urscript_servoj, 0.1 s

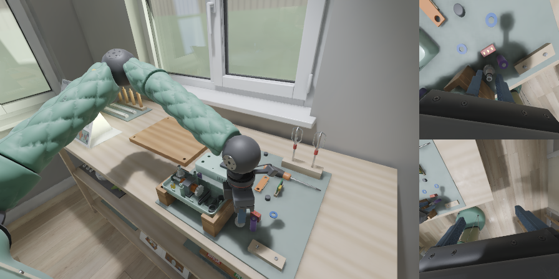R joints -3 118 22 115 -57 93 -148, 564 -478 317, 0 0 -100, 0 -100 0, 110. L joints 112 16 -106 116 105 -72 49, 574 -124 59, 0 0 -100, -70 -71 0, 30. Torso joints 452. Base. Camera 263 -335 553, 60 59 -54, 67 -74 -7
servoj([-0.0514, 2.0585, 0.3802, 2.0125, -1.0010, 1.6201, -2.5769]) # right
rq_move(0) # right
servoj([1.9576, 0.2876, -1.8526, 2.0218, 1.8400, -1.2638, 0.8588]) # left
rq_move(185) # left
set_torso([0.452])
set_base([0.000, 0.000, 0.0000])

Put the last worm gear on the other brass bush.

servoj([-0.0503, 2.0579, 0.3799, 2.0131, -1.0012, 1.6206, -2.5766]) # right
servoj([1.9450, 0.2843, -1.8620, 2.0257, 1.8210, -1.2544, 0.8674]) # left
set_base([0.000, 0.000, 0.0005])
